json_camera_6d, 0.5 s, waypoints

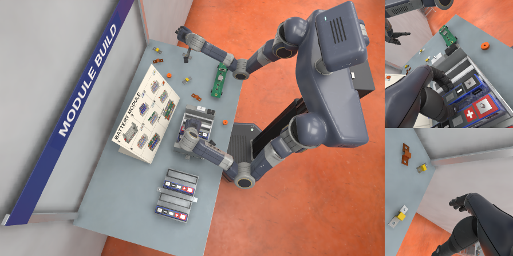R -26 -509 1335, 28 -27 92, -87 -48 12, 96, tips 15 -13 123, 21 106 124, 4 106 125, -13 107 122, -28 104 102. L 12 19 1207, -9 31 95, -26 91 -32, 31, tips 15 -24 124, 23 -69 125, 7 -70 126, -10 -42 56, -22 -42 52. Base. Camera 1244, 5 -33 -94
{"right": {"position": [-0.026, -0.509, 1.335], "rotation": [-0.413, 0.835, 0.363, -0.868, -0.482, 0.122], "gripper": 0.096, "thumb": [0.015, -0.013, 0.123], "index": [0.021, 0.106, 0.124], "middle": [0.004, 0.106, 0.125], "ring": [-0.013, 0.107, 0.122], "little": [-0.028, 0.104, 0.102]}, "left": {"position": [0.012, 0.019, 1.207], "rotation": [0.961, 0.277, 0.003, -0.262, 0.911, -0.318], "gripper": 0.031, "thumb": [0.015, -0.024, 0.124], "index": [0.023, -0.069, 0.125], "middle": [0.007, -0.070, 0.126], "ring": [-0.010, -0.042, 0.056], "little": [-0.022, -0.042, 0.052]}, "base": [0.000, 0.000, 0.000]}

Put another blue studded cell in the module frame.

{"right": {"position": [-0.026, -0.508, 1.334], "rotation": [-0.412, 0.838, 0.358, -0.870, -0.479, 0.120], "gripper": 0.096, "thumb": [0.015, -0.013, 0.123], "index": [0.021, 0.106, 0.124], "middle": [0.004, 0.106, 0.125], "ring": [-0.013, 0.107, 0.122], "little": [-0.028, 0.104, 0.102]}, "left": {"position": [0.007, 0.027, 1.155], "rotation": [0.960, 0.280, 0.012, -0.262, 0.910, -0.320], "gripper": 0.039, "thumb": [0.015, -0.020, 0.124], "index": [0.023, -0.073, 0.125], "middle": [0.006, -0.073, 0.126], "ring": [-0.010, -0.040, 0.065], "little": [-0.022, -0.040, 0.057]}, "base": [0.000, 0.000, 0.000]}
